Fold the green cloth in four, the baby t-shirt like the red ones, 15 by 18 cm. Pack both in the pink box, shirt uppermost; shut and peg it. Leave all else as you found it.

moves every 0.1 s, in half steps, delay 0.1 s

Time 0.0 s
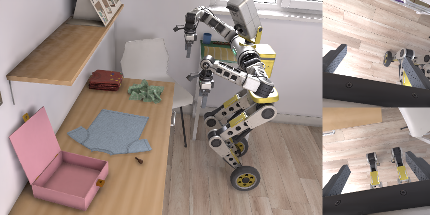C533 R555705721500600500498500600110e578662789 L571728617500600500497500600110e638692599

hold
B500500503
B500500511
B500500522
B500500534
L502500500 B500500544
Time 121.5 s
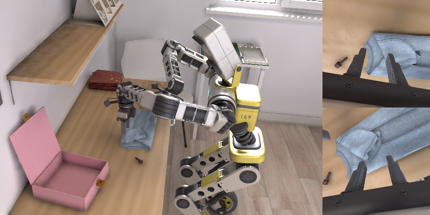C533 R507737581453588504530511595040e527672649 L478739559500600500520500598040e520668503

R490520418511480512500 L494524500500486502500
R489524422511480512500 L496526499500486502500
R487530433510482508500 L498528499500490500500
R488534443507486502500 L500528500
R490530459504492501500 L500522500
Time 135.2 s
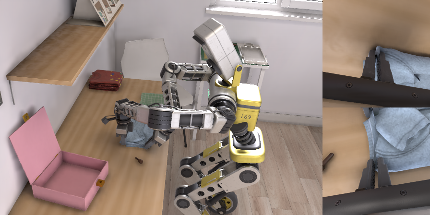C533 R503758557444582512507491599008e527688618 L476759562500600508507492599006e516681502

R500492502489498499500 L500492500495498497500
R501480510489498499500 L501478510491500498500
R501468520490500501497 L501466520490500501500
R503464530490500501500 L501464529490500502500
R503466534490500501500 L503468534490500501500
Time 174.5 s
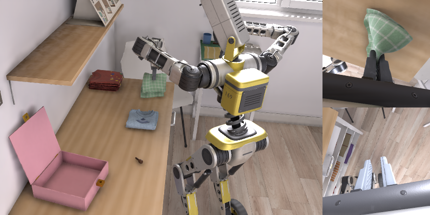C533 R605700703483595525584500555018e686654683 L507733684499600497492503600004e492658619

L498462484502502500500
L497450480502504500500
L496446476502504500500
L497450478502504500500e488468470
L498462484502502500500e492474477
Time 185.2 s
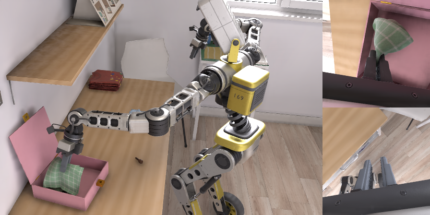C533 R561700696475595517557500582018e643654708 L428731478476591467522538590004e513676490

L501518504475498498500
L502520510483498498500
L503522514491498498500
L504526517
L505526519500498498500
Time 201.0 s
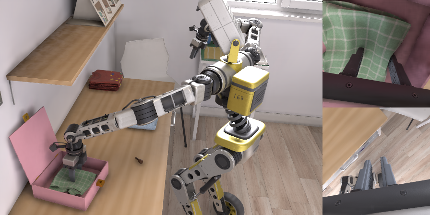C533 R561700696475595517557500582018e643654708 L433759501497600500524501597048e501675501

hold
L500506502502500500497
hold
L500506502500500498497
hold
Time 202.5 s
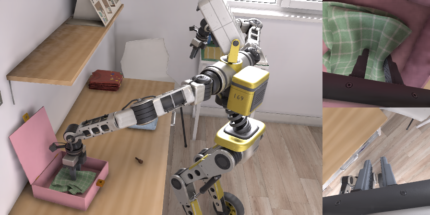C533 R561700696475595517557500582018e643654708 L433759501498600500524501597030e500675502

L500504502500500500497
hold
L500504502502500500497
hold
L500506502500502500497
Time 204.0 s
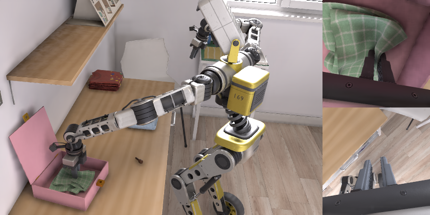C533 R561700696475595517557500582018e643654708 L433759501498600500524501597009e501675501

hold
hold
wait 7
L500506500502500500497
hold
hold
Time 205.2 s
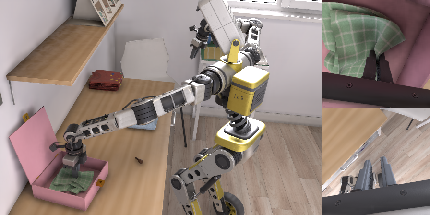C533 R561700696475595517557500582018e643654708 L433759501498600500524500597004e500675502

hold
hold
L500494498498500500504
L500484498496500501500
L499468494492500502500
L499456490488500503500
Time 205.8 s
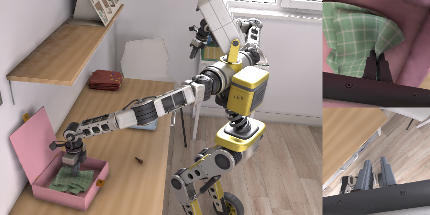C533 R561700696475595517557500582018e643654708 L433756501497600499524502597004e501675501

L498448484485500506500
L495446479484500508500
L493446473482500511500
L494446468480502511500
L494446468480502511500
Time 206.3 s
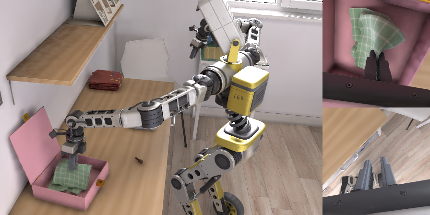C533 R561700696475595517557500582018e643654708 L432742495490598484524518595004e507673495

L494446468478502512500
L494444468479502514500
L494442467477504516500
L495444464477504516500
L495450462477504514500
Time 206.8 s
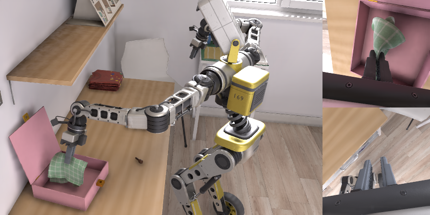C533 R561700696475595517557500582018e643654708 L430727486477591465523540589004e513674490

L494460460478504512500
L493470456480502511500
L493478448482502509500
L492482442483500504500e506506499
L491486438484500504500e502508500
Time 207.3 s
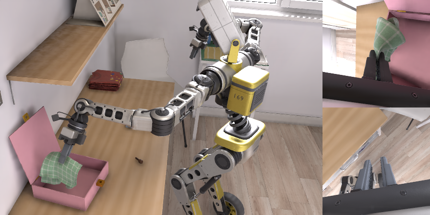C533 R561700696475595517557500582018e643654708 L429718474467580450520557579004e517674487

L488492437484500504500
L488502437486498501500
L487512439489496499500
L485522450491496498500
L488530462493496496500
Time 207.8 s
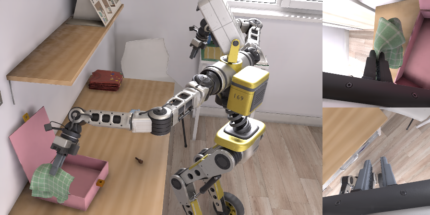C533 R561700696475595517557500582018e643654708 L425718457468574441518566573004e516675488

L493538479495494495500
L494542493497494495500
L498538500
L500528502500498498500
L500514502500498498500
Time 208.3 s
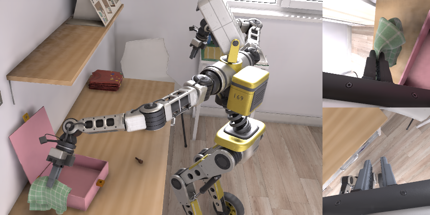C533 R561700696475595517557500582018e643654708 L424728453473573437518568571004e509673493

hold
hold
hold
hold
hold
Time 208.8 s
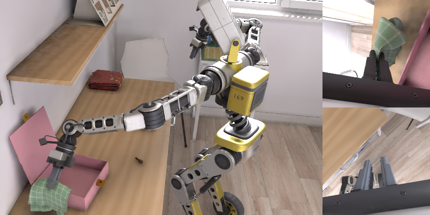C533 R561700696475595517557500582018e643654708 L424729454474573436518568571004e508673494

hold
hold
hold
hold
hold
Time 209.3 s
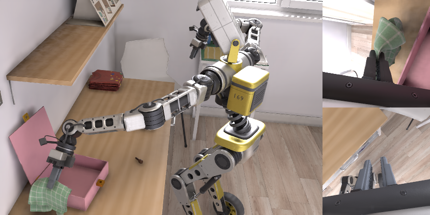C533 R561700696475595517557500582018e643654708 L424729454474573436518568571004e508673494

hold
hold
hold
hold
hold
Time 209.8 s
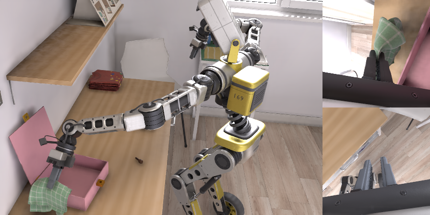C533 R561700696475595517557500582018e643654708 L424729454474573436518568571004e508673494

hold
hold
hold
hold
hold
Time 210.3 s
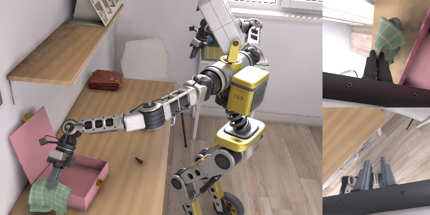C533 R561700696475595517557500582018e643654708 L424729454474573436518568571004e508673494

hold
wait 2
L501502506
L503506512502500500500
L503510520504498499500
L505512528505498497500
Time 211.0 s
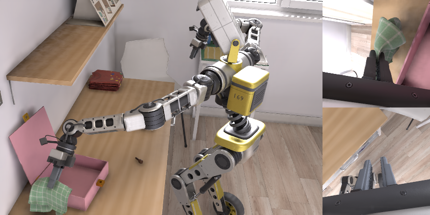C533 R561700696475595517557500582018e643654708 L424729455474573437518568571004e509673493

L506514532505498497500
L506516533505498497500
L506516533507498496500
L504518534511500495500
L506518532512500497500
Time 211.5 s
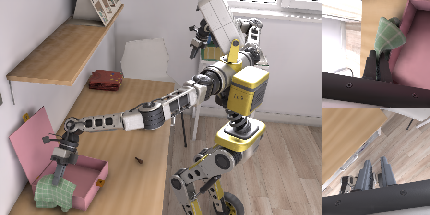C533 R561700696475595517557500582018e643654708 L425733463477577440519564575004e508673494

L506518532512500497500
L508520531511498495500
L506522533511498495500
L506522532511500495500
L506522532512500497500
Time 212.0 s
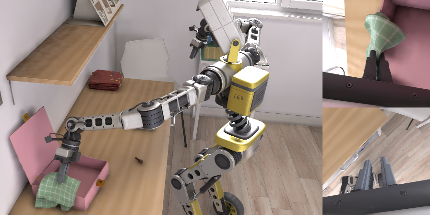C533 R561700696475595517557500582018e643654708 L427739472481584449520555581004e507673495

L508522531514500497500
L508524531516500496500
L507524529516500496500
L505524530515498494500
L505524530515500494500
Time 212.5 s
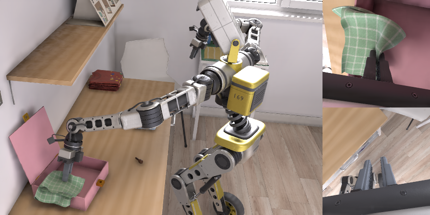C533 R561700696475595517557500582018e643654708 L429745480484590459522543587004e506674495

L506524532516500496500
L507524529517500496500
L508524531517500496500
L508524531517500496500
L508524531519500495500
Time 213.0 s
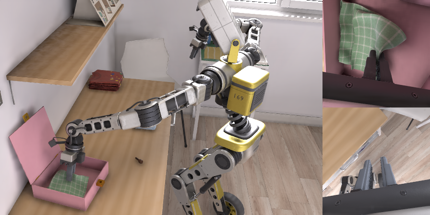C533 R561700696475595517557500582018e643654708 L431751488488596473523529593004e505674497

L507520529519500495500
L507518529519500495500
L505514521515500494500
L503510514509500496500
hold
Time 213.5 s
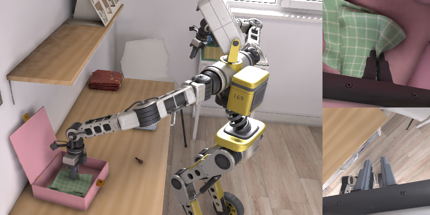C533 R561700696475595517557500582018e643654708 L433757496493599490524512596004e503675499

L501502504502500500500
L500500502
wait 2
L501500504502500500500
L502500508
L503500512504500499500
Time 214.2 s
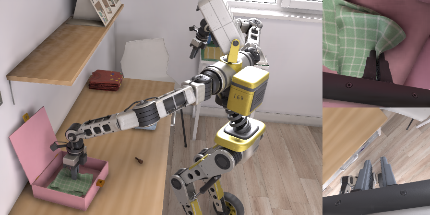C533 R561700696475595517557500582018e643654708 L433757497494599492524509597004e503675499

L501500514506500500500
L503500512506500499500
L502500508504500499500
hold
hold
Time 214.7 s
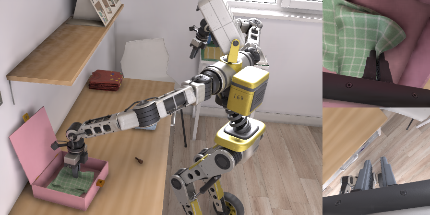C533 R561700696475595517557500582018e643654708 L434757500495600496524506597004e503675499

hold
L500500500500500500518
hold
hold
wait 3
L502498508502500500500
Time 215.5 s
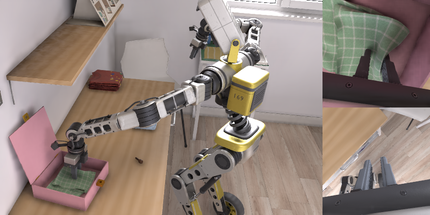C533 R561700696475595517557500582018e643654708 L434757500494600496524505597022e503675498

L504494516504500499500
L506488523506500499500
L509482527506500499500
L505472521506500499500
L503464512504500501500
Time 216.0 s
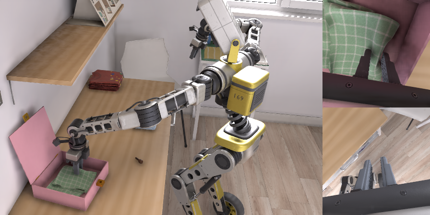C533 R561700696475595517557500582018e643654708 L435754505495600500524501597022e505674497

L500458502503500503500
L499456496501500504500
L498466492501500504500
L498478490501500506500
L496486483502500508500
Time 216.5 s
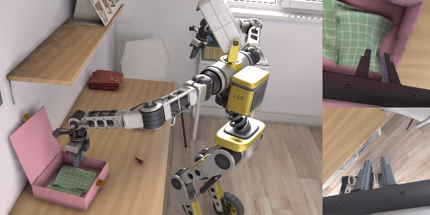C533 R561700696475595517557500582018e643654708 L435744505492600502524500597022e508673494

L496490474502500510500
L494494467502500510500
Re500498500 L492496459502500510500e515508488
L491496455502500510500
L491496457502500510500
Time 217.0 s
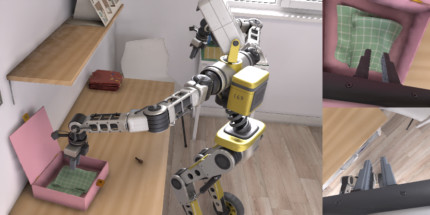C533 R561700696475595517557500582018e643654708 L433742496483599504524500597022e513674490

L495500464501500506500
L496500474501500504500
hold
L499500496
hold
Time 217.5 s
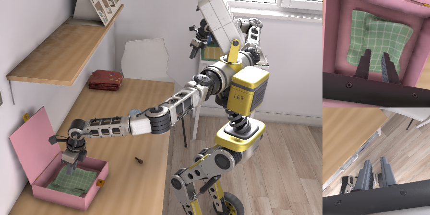C533 R561700696475595517557500582018e643654708 L432741489479598506524500597022e514674489

hold
L499506496500498500518
L496512491500498498500
L495520487499500494500
L492524485498502490500
L494530485498500490500
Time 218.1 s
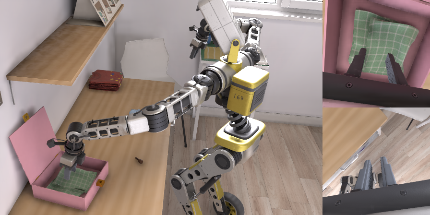C533 R561700696475595517557500582018e643654708 L431745487482598505524500597040e512674491

L497532486498500490500
L498532490
L497532497498500499500
L500532498
L500530498
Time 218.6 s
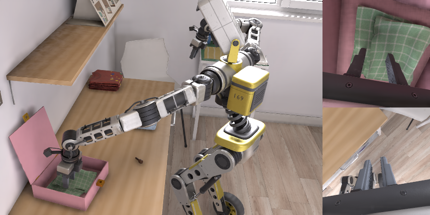C533 R561700696475595517557500582018e643654708 L430753485488599503524500597040e504675498

L500524500
L500516500
L500508500
hold
hold
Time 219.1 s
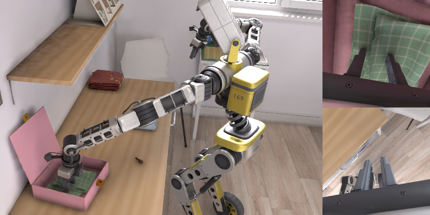C533 R561700696475595517557500582018e643654708 L430758485487599503524500597040e502676500

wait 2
L500502500
hold
L500502500
L500504500
hold
L500504500500500498500
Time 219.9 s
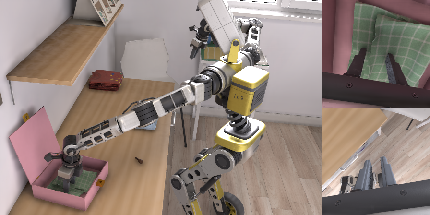C533 R561700696475595517557500582018e643654708 L430758485487599503524500597040e501676501

hold
hold
L500502500500500500497
L500504500
L500504500500500500497
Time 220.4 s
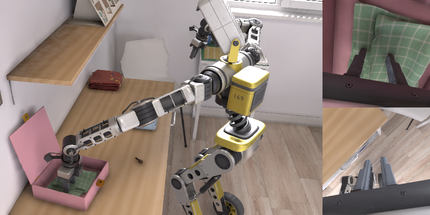C533 R561700696475595517557500582018e643654708 L430758485488599503524500597037e501677501

hold
L500506498500500500497
hold
L500504498498500500497
hold
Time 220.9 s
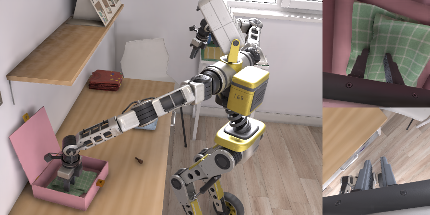C533 R561700696475595517557501582018e643654708 L430758485488599504524499597031e501677502

L500506498498500500497
hold
L500504498500500500497
hold
L500504498498500500497
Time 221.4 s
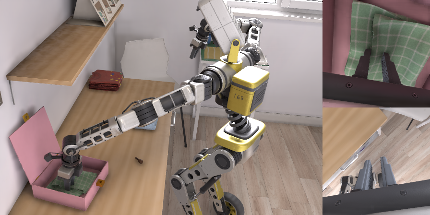C533 R561700696475595517557500582018e643654708 L430758485488599504524499597023e501677501

hold
L499506496500500500497
hold
L501504498498500500497
hold
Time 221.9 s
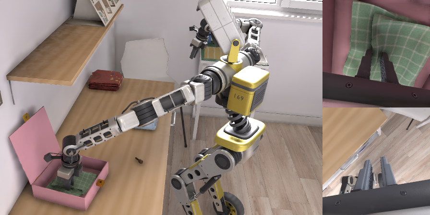C533 R561700696475595516557501582018e643654708 L430758485488599504524499597018e501677502

L500506498498500500497
hold
L501506496500500498497
L501504496
L501504498498500500497
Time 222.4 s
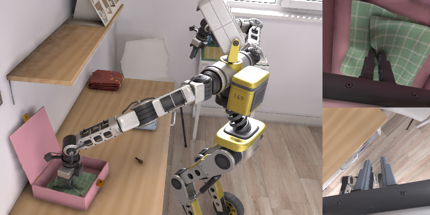C533 R561700696475595517557500582018e643654708 L430758485488599503524499597010e501677502

hold
L500506498
hold
hold
hold
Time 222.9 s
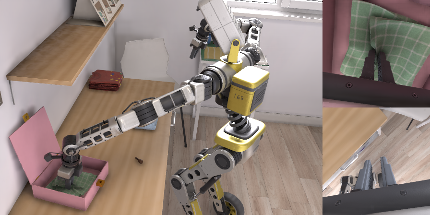C533 R561700696475595517557500582018e643654708 L430758485488599503523500597008e501677501

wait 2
L500500498
L501496496
L500490494500502500500
L501484496
L501480496
L500480494500500502500
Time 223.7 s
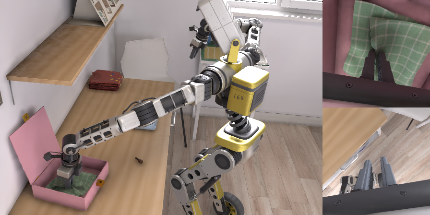C533 R561700696475595517557500582018e643654708 L430756484488599503524500597008e502676500

L498480492501500504500
L499482494501500504500
L499486496501500504500
L501492496
L500496498
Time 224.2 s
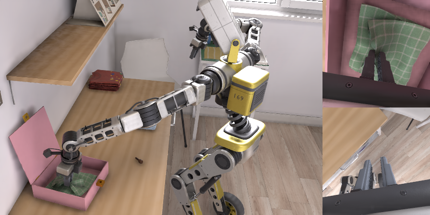C533 R561700696475595517557500582018e643654708 L430751483485599504524500597008e505675497

hold
hold
hold
L499500496500500502500
L498502490501500506500
L498504484502500508500
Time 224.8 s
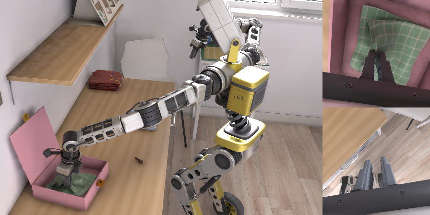C533 R561700696475595517557500582018e643654708 L430751482484599504524500597008e505674497

L498506484501500510500
L498510484500500508500
L497514486501500506500
L496518491501500506500
L499518494
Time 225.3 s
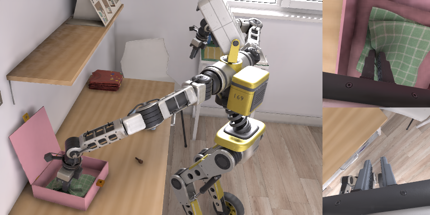C533 R561700696475595517557500582018e643654708 L429753478477597506524500597008e506675496

L499516496501500504500
L500512498
hold
hold
hold
L500500500500500500507
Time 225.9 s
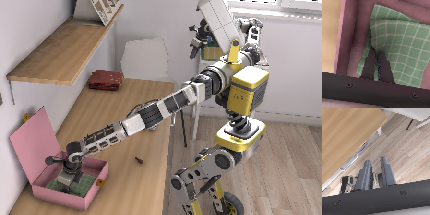C533 R561700696475595517557500582018e643654708 L429757477475597506524500597008e505676496

hold
hold
hold
hold
hold
L499502494
